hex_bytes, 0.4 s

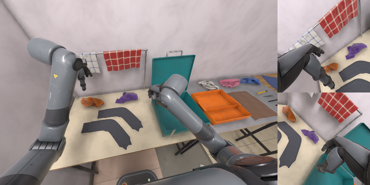R 92 432 370, 0 100 0, -34 0 94, 49, tips 17 14 123, 27 79 125, 6 80 125, -16 80 121. L -285 312 401, 0 100 0, 17 0 -98, 96, tips 17 12 122, 29 -106 124, 6 -107 125, -18 -106 121. Base. Head -10 45. Camera 682, 0 71 71, 100 0 0

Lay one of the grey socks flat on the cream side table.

8DF7FA97C8028007388128008008008017F28008007F28008008008007CE7DDA4C8008008001958027908177FE84A8158008447FF80383B801800800800800800
